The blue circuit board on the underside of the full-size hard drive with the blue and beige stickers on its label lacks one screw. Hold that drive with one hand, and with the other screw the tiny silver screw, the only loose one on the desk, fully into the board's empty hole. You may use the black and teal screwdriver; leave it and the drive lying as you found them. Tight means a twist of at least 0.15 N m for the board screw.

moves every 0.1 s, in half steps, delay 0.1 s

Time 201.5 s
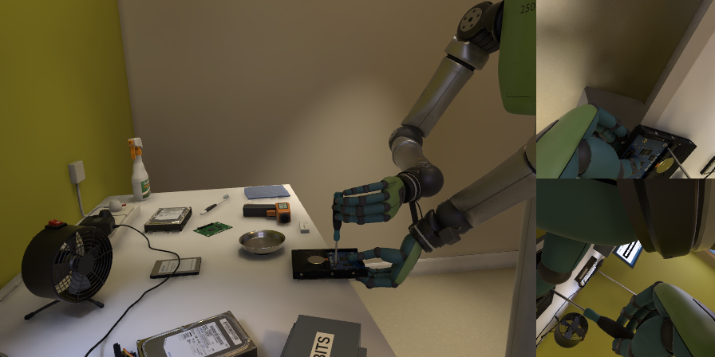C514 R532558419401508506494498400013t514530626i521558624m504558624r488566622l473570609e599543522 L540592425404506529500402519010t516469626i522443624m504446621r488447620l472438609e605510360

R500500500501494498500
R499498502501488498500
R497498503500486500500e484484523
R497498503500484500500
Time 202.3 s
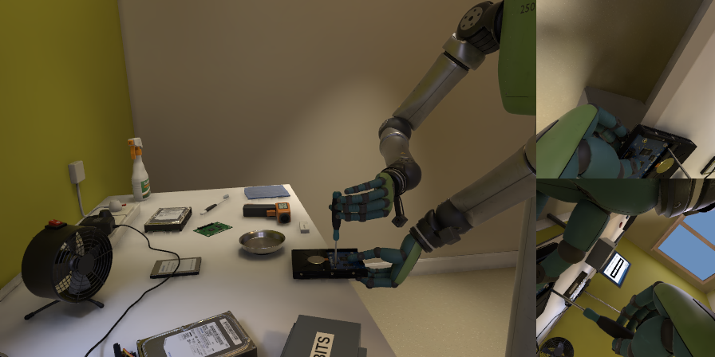C514 R532557419403509479521498402013t514530626i521558625m504558624r488566622l473570609e595537532 L540592425404506529500402519010t516469626i522443624m504446621r488447620l472438609e605510360

R495498507498468499500
R498498499500478500500
R500496494500482500500e574554473
R498504504501484498500e593566459
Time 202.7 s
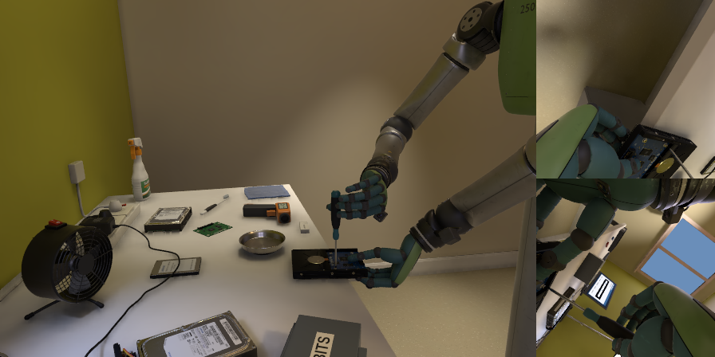C514 R531556419410508458542498409013t514530626i521558624m504558624r488566622l473570609e597537536 L540592425404506529500402519010t516469626i522443624m504446621r488447620l472438609e605510360

R497508512501484498500
R492502508500476500500 Lt499478493
R491500505500466500500
R491498505500460500500
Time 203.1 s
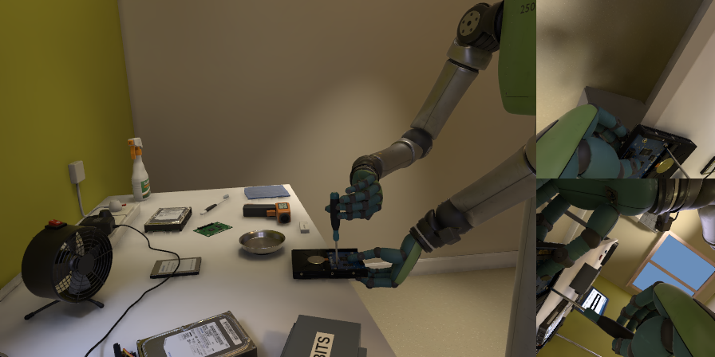C514 R531558420418509444557498418013t514530626i521558624m504558624r488566622l473570609e610546530 L540592425404506529500402519010t516469626i522443624m504446621r488447620l472438609e605510360

R491500507498456499500
R491500505498456499500
R491500505500456500500
R492500503500458500500
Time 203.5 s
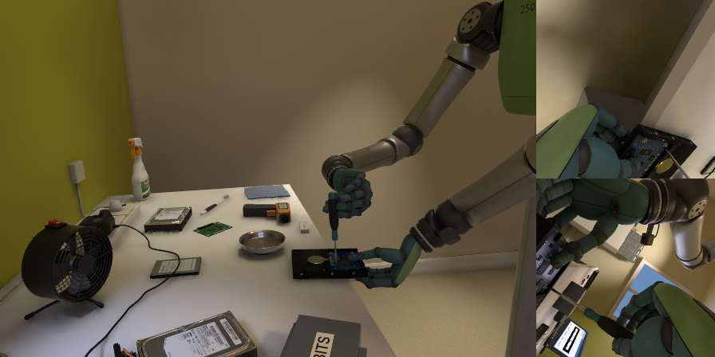C514 R530557420441508420580498440013t514530626i521558624m504558624r488566622l473570609e602543527 L540592425404506529500402519010t516469626i522443624m504446621r488447620l472438609e605510360

R490500502500458500500
R491500501500456500500
R491502501502458501500
R490502498502458501500
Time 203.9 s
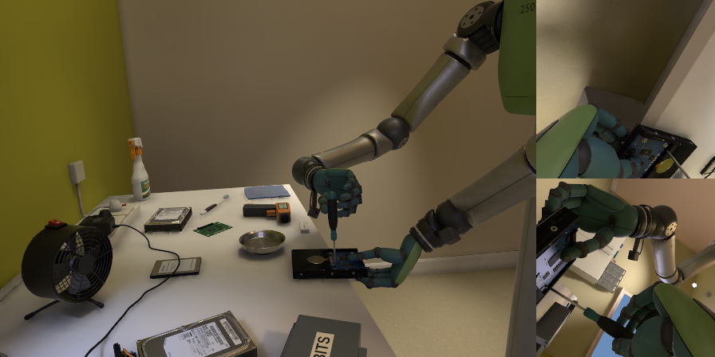C514 R529558421469508405595498469013t514530626i521558624m504558624r488566622l473570609e588536519 L540592425404506529500402519010t516469626i522443624m504446621r488447620l472438609e605510360

R490500498503460499500
R493500497503470499500
R496500498500480500500
R498500499500490500500
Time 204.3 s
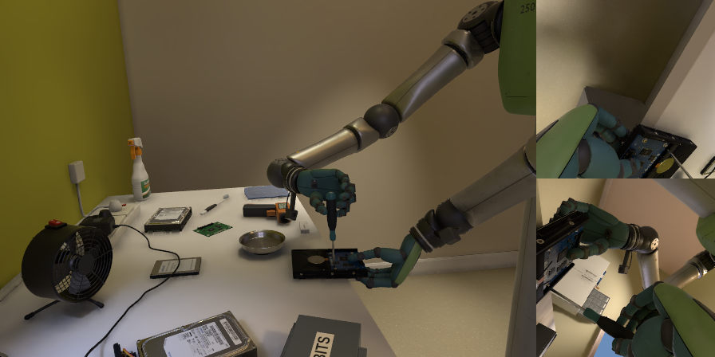C514 R528558420494508400600498494013t514530626i521558624m504558624r488566622l473570609e575525505 L540592425404506529500402519010t516469626i522443624m504446621r488447620l472438609e605510360

R501502498
hold
R500502500
hold
hold
